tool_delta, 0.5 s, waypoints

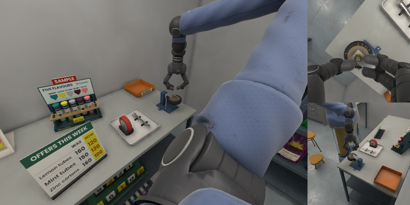R 136 399 742, 1 100 -1, -99 1 14, 14, tips 0 -19 159, 15 18 160, -15 18 160. Base. Head -62 34. Camera 579, 0 56 83, 100 0 0

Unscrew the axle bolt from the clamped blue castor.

R497493503500500500499t500500500i500500500m500500500 B500500500 E500500
